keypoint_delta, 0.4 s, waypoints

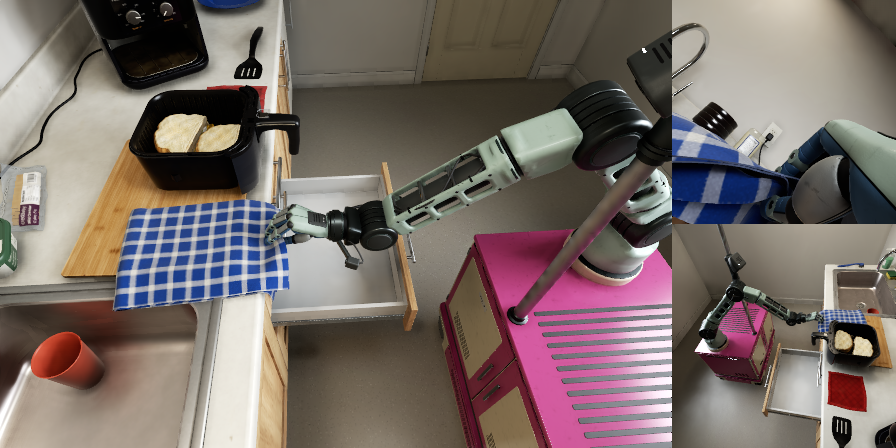R -133 619 455, -86 50 -8, -50 -87 -5, 1, tips 12 28 105, 18 42 105, 3 41 106, -11 39 102, -23 41 92. Camera 1543, 0 78 62, 100 1 0

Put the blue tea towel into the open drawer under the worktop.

R535441510515517499516526499t506539478i497478488m501488493r500499500l501499500
